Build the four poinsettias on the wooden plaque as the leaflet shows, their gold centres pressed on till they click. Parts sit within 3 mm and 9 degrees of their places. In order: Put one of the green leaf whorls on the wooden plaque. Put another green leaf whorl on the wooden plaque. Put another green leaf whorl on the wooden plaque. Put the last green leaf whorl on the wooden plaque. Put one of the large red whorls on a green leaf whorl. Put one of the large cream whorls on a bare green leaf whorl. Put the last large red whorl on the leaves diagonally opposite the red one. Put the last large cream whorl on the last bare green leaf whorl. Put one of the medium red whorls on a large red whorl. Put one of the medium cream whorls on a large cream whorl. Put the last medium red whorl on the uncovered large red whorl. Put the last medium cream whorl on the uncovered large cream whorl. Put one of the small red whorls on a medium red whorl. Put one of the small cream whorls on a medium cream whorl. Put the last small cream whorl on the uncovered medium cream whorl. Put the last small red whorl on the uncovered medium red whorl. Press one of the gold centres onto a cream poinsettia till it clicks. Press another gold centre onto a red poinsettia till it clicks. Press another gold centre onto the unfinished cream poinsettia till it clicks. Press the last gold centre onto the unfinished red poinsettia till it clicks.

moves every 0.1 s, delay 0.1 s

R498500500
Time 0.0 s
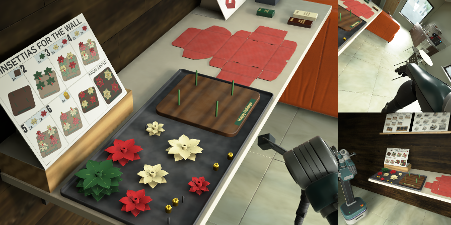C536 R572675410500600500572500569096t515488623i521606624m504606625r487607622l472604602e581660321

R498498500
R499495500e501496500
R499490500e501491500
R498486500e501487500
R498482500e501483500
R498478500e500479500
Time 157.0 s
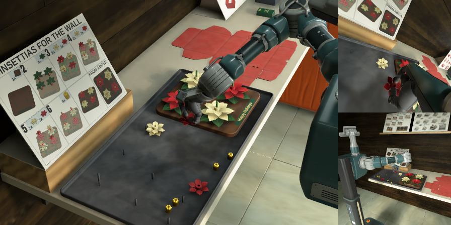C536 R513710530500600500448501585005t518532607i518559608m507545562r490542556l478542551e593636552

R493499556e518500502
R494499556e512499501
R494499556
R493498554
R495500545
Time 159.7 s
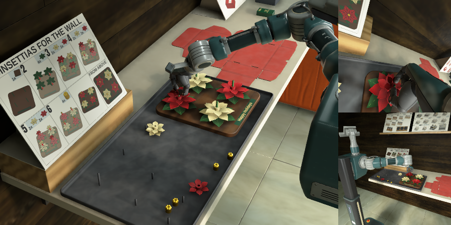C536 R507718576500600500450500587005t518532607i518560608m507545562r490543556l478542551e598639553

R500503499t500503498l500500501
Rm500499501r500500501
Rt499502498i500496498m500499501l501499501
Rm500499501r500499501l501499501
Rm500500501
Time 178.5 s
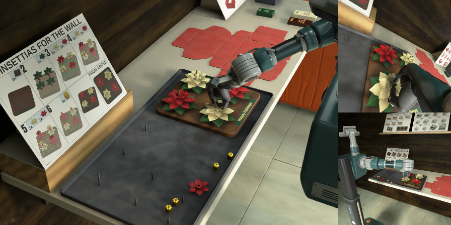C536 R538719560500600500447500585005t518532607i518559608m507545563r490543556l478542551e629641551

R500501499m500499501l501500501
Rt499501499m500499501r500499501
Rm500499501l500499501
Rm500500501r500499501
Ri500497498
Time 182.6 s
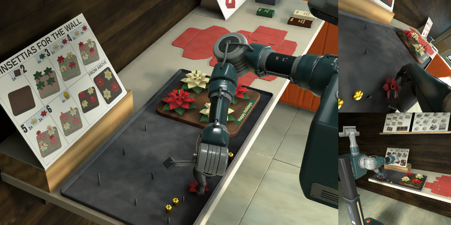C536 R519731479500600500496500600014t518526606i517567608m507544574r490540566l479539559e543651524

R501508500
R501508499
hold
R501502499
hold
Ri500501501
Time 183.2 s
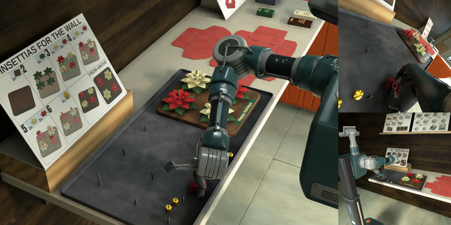C536 R519734479500600500495500600014t517527606i518567607m507544574r490540566l479539559e543653524

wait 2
Rt500502501i500498501
Rt500505501i500496501
Ri500495500
Rt500503500i500495500
Rt500497499i501495500
Rt500497500i500496501
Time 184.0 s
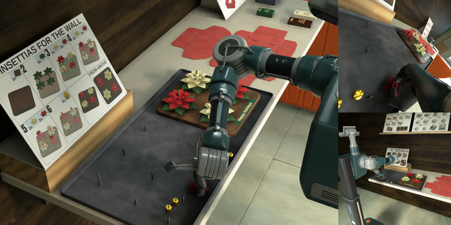C536 R519734479500600500495500600007t517530607i518561607m507544574r490540566l479539559e543653524

Ri500496501
Rt500501500i500500499
Rt500505498i500498498m500500498r500501498l500500498
Rt501508497i501495497m500500497r500500497
R500500499t501506498m500500497r500500497l501500497
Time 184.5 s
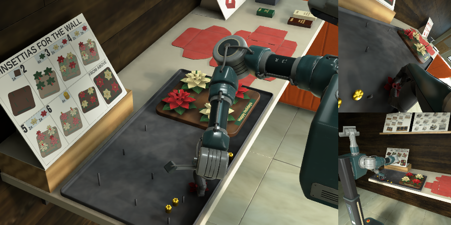C536 R519735479500600500495500600006t517531606i518559607m507544572r490541565l479539558e543653524

R500494500m500500497r500500497
R500487500m500500497r500500497l501501498
R500476499t500504497m500500497r500500497l500500498
R501468499e502479506
R504464508500502501500m500500497r500501497l500500498e509474513
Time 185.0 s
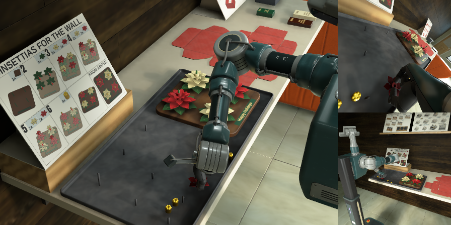C536 R519728480500600500495500600005t518532607i518559608m507544567r490540560l479539555e544650525

R507466519500504500500
R512472533500506500500m500500497r500501498l500501498
R515479544500507500500e535466529
R517485550500507500500m500501498r499501498l500501499e542468530
R517488550500507500500e548479530
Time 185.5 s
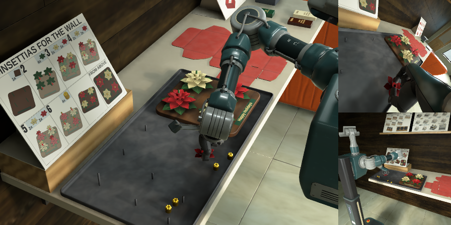C536 R524713495499600500504500600005t518532607i518559608m507544564r490541557l478540552e555637536

R518492551500508499500e552490529
R518494552500508500500r500501499l500501499e553494524
R518496552501507500500e554501521
R518497551501507500500e555505518
R518498551501508500500e550504512
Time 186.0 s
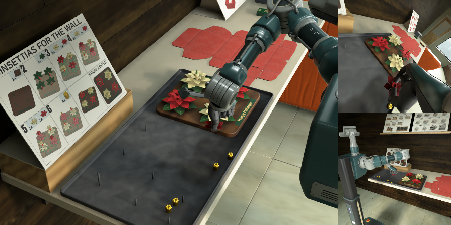C536 R534710523500600500517500599005t518532607i518559608m507545563r490543556l478542551e581631549

R518498552501508500500e547501508
R518498552501507500500
R518499552500507500500
R518500551500508500500
R518500552501508500500
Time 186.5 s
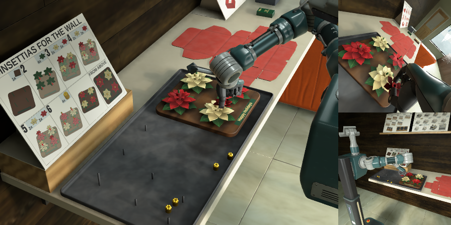C536 R543710550500600499530501595005t518532607i518559608m507545563r490543556l478542551e606632553

R518499552501507500500e526503498
R518499551501507500500
R518498551501507500500
R518499550501507500500
R515500542501507500500
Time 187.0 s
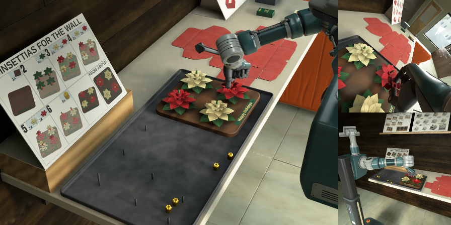C536 R552710578500600499542500591005t518532607i518559608m507545563r490543556l478542551e619635553

R511502532501505500500
R506504519
R504506509
hold
R501501499
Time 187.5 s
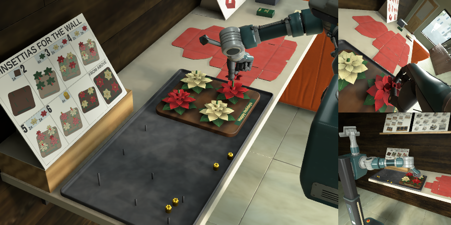C536 R556712591500600500547500588005t518532607i518559608m507545563r490543556l478542551e622636552

hold
R500499498500501500500
hold
hold
hold
R500501499
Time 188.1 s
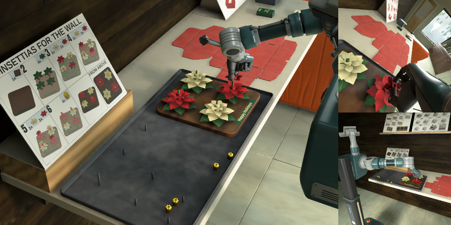C536 R556712591500600500548500588005t518532607i518559608m507545563r490543556l478542551e621636552

R499503499
R500505499
R500505499t499503497i502493496
R501505499
R500504498
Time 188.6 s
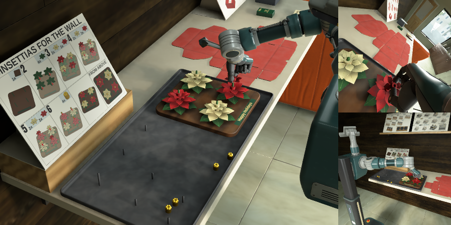C536 R556714591500600500548500588005t518532607i519559607m507545563r490543556l478542551e620637553

hold
hold
R501499499
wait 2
R500503499
R500508499t499502497i500495497
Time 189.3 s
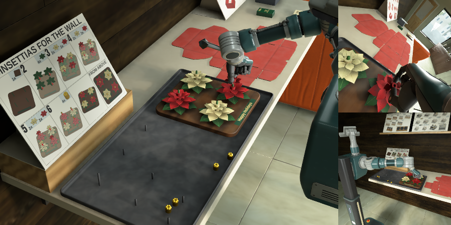C536 R556715591500600500548500588005t517532606i519559607m507545563r490543556l478542551e620637553

R500510499t500501498i500496498
R501509499t500500498
R501506499t500500499i500497499
R501503498r500500501
R500501498m500500501l501500501e502504500
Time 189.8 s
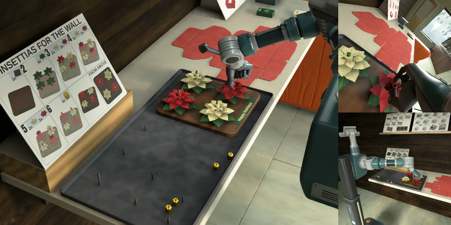C536 R556720591500600500548500588006t517531606i519559607m507545563r490543556l478542551e619638553

Rt500502499i501496498
Ri501496499m500500502r500500501l501499501
hold
Rr500500501l500499501
R500497499
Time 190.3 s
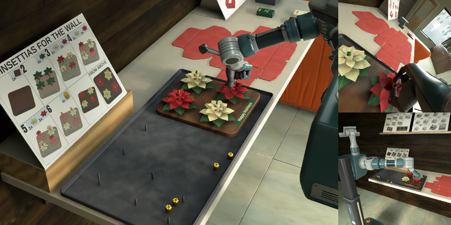C536 R556720591500600500548500588006t517531606i519559608m507545565r490542557l479541552e619639553

R500496499500501500500
R500496499500506500500
R500498498500510501500
R500500498500508500500
R501501498
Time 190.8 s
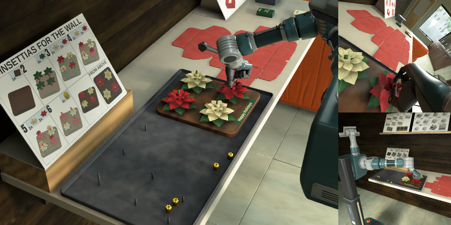C536 R555719591500600500554500584006t517531606i519559608m507545565r490542558l478541553e618639553

R501501499t500501499m500499501r500500501l501500501
R501501499
hold
R500500498
hold
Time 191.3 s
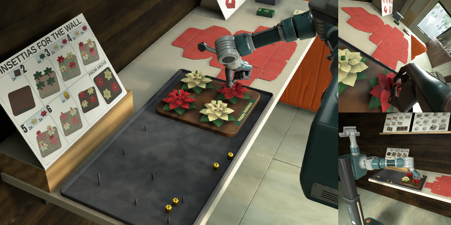C536 R556720591500600500557500582005t517531606i519559608m507544566r490542559l479541554e616639553

hold
R501500499500502500500i500497499
R501500499500504500500t500501500i500499500
R500500498500504500500t500499500i500501500
Rt500498500
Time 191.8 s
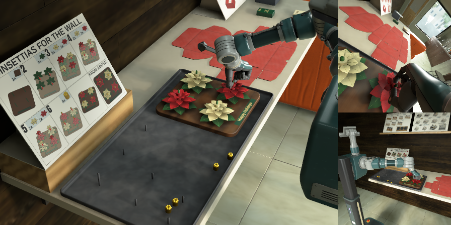C536 R556720591500600499559500581005t517531606i519559608m507544566r490542559l479541554e616639553

R500498499t500497501i500502500
R501496499t500497500i500503500
R501493499t500495500i499508500m500500501r500500501l500500501
R500491498t500497500m500500505r500498503l500499502
R500489498t500499500i499504500m500500506r500498504l500498503
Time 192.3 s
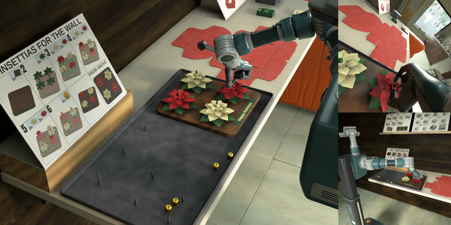C536 R556719591500600499560500580012t517527606i519563608m507544566r490542559l479541554e616639553

R500487499t500501500i499501500m499500506r500499504l501498503
R501484499r500499503
R501482499r500500502l500500502
R501487498m500500501r500500502
R500494498
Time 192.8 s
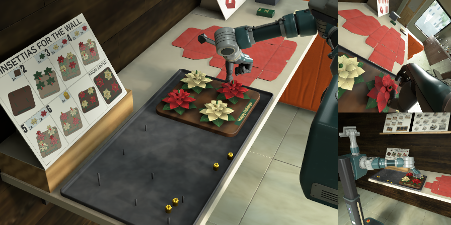C536 R556712591500600500560500580014t517526606i517568608m506543573r490540565l479538558e618638553

Rl500501501
hold
R500499498
R499496493501498500500
R497492486501496500500
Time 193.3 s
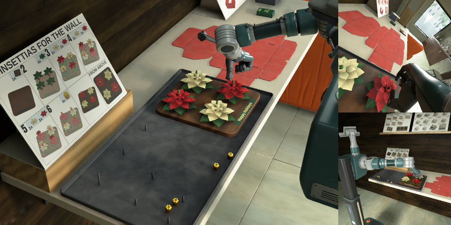C536 R556711591500600499560500580014t517526606i517568608m506543574r490540566l478539559e618638553

R495492475500494501500
R492494465500492500500e502498500
R490497455500492500500e498496500
R487498448500492500500
R487499444500492500500
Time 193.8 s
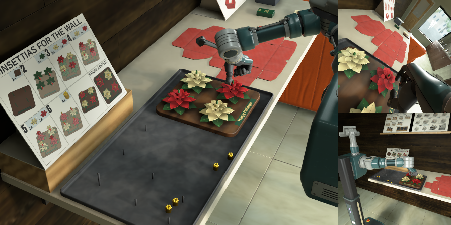C536 R552708577500600500551500586014t517526606i517568608m506543574r490540566l478539559e619636553

R486499443499491500500
R487501444499492500500e479496502
R487502444500492500500
R486502444500492500500
R486503444500491500500
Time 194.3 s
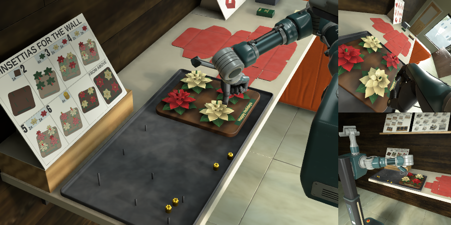C536 R545708549499600501538500593014t517526606i517568608m506543574r490540566l478539559e609635554

R487504444499492500500e457500495
R487506444499492500500
R487508445500492499500
R487510445500491500500
R488516447500492500500e448514482
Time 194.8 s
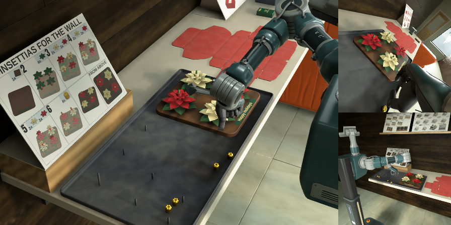C536 R538711520500600501523499597014t517526606i517568608m506543574r490540566l478539559e585637551

R489521451500492500500e452516480
R492526464499493500500e465518482
R495526479499495500500
R498521491500497500500
R500514497
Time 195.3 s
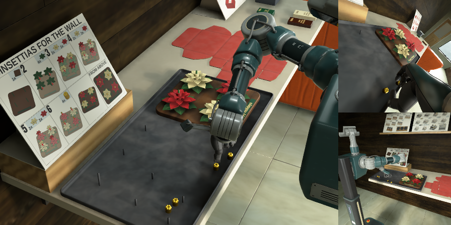C536 R533722500500600500511500599014t517526606i517568608m506543574r490540566l478539559e564645542

R501507499
hold
hold
R500499498
R500501499
R501507500
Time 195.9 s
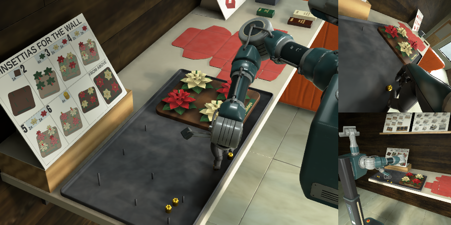C536 R533726499500600500510500600014t517526606i517568608m506543574r490540566l478539559e563648541

R503513501
R503516501
R502514500
R500510499
R500506498
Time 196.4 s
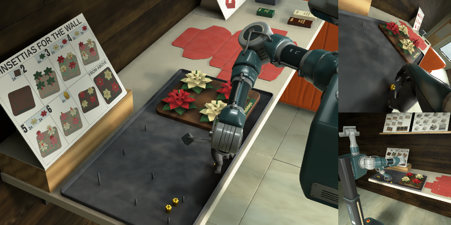C536 R534732500500600500510500600014t517526606i517568608m506543574r490540566l478539559e563652541

hold
hold
hold
Rt501505500i501495500
R500500499
Ri500495500
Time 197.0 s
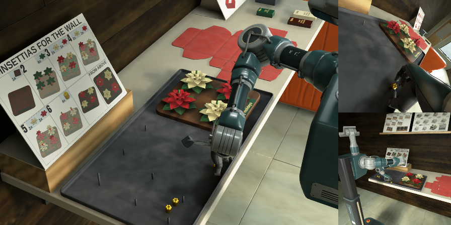C536 R534734500500600500510500600011t517529607i518565608m506543574r490540566l478539559e563653541

Rt500502500i500495500
Ri501495500
Rt500502500i501495500
Rt500500499i500498499
Rt500504498i500496497m500500498r500500498l501500498
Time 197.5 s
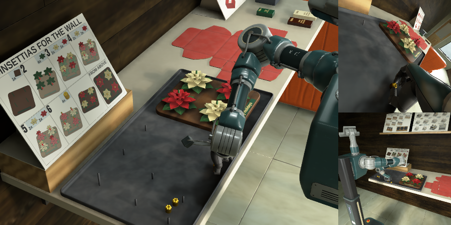C536 R534734500500600500510500600005t518532607i519559609m506543574r490540566l478539559e563653541

Rt501507496i501493495m500500497r500500497
Rm500500497r500500497l501500497
R501496499t501509496i502491496m500500497r500500497e500493502
R501490499i502490495m500500497r500500497l500500498
R500482499m500500497r500500497l500500498
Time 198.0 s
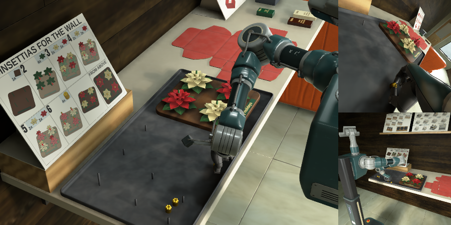C536 R534733500500600500510500600004t518533606i519559608m506544570r490540562l479539556e563652541

R500475501m500500497r500500497l500501498
R501469509
R503464522m500500497r500501497l500501498
R504466535499500500500
R505472544e550474520
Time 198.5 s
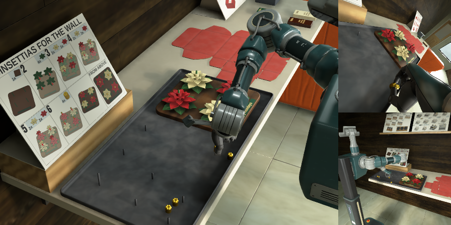C536 R534718506500600500510500600004t518532607i518559608m506544565r490541558l479541553e569643545

R505480549m500501498r499501499l500501498e551478516
R504486550
R504490551
R504493553r500502499
R505495553
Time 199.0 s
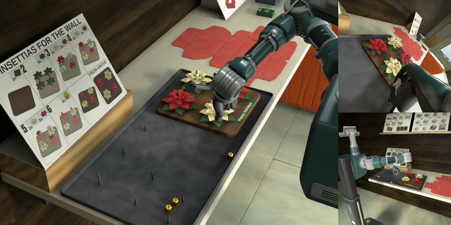C536 R536710533500600499509501600004t518532607i518559608m506545563r490542556l478542551e595634553

R505497553e536501501
R505498547e529500500
R504500538e522500500
R502503526
R501506514
